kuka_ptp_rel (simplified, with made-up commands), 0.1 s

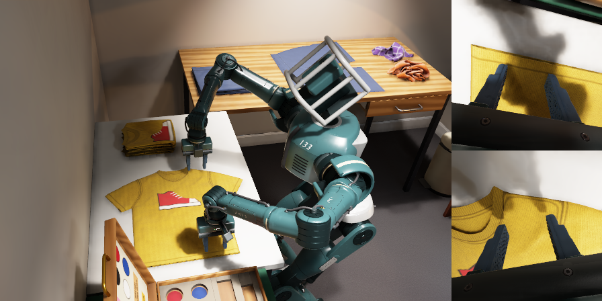R joints 117 40 -118 108 106 -73 -27, 442 -169 47, 2 1 -100, -100 4 -2, 50. L joints 115 43 -120 103 105 -76 -40, 456 213 38, -1 2 -100, 100 -4 -1, 50. Torso joints 252. Base. Camera 670 1024 1100, -22 -75 -63, -97 25 4

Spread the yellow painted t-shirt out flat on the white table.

R: PTP_REL {A1 -0.44, A2 0.05, A3 -0.19, A4 0.19, A5 -0.52, A6 0.42, A7 0.22}
L: PTP_REL {A1 -0.46, A2 -0.08, A3 -0.13, A4 0.06, A5 -0.41, A6 0.44, A7 0.21}
